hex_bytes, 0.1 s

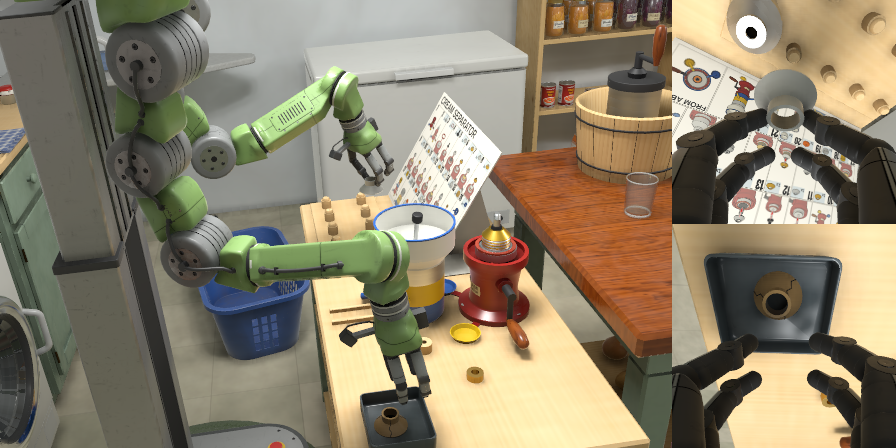R 68 770 897, 16 99 1, -17 2 98, 42, tips 19 -29 147, 18 29 146, -18 29 146, -18 -29 146. L 53 652 1511, 30 92 23, -59 -1 81, 25, tips 18 21 147, 18 -20 147, -18 -15 146, -18 15 146. Base. Camera 856, -3 46 89, 100 7 0

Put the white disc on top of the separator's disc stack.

7578408227AC82155EAB08008008008008008008008008008008008007C87477AC84C7FB8D6EB88007E87F38008327EF80082E7F68007D27F6800800800
